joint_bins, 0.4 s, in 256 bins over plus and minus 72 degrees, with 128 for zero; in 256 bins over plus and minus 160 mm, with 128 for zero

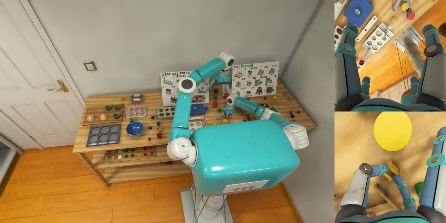R joints 51 26 -52 60 55 -82 22, 531 -214 21, -1 -1 -100, 97 24 -1, 13, tips 0 -12 122, 90 0 114, 0 15 122, -96 0 109. L joints 110 13 -71 54 -76 100 -24, 468 -56 418, 0 0 -100, 0 -100 0, 126, tips 0 73 123, 73 0 123, 0 -73 123, -73 0 123. Torso joints 598. Base. Camera -356 347 1211, 65 -5 -76, -11 -99 -4

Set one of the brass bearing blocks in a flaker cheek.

129 129 126 130 130 128 129 0 128 128 128 128 128 128 128 128 128 128 128 128 128 128 128 128 128 128 128 255 128 128 128 128 128 128 128 128 128 128 128 128 129 128 128 128
